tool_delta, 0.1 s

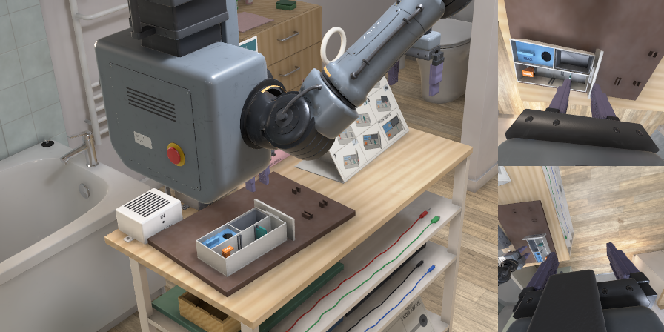R 328 674 1509, 0 100 0, 74 0 -67, 94. L -36 1013 1676, 1 100 0, 73 -1 68, 40. Base. Camera 1203, -3 50 87, 100 6 0

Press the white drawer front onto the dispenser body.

R500500500500500500500 L506478488501500500500 B500500500
